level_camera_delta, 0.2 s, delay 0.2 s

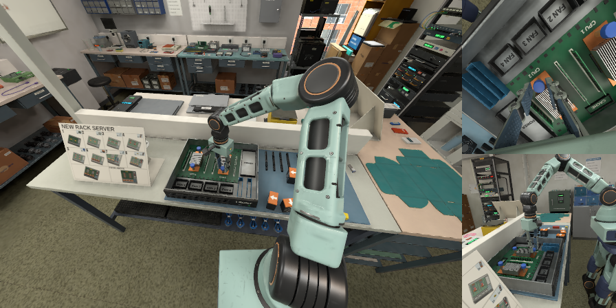R -42 612 484, 1 100 0, -84 0 54, 31. Base. Head -1 47. Camera 696, 0 73 68, 100 0 0

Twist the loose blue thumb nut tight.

R500501500500499500481 B500500500
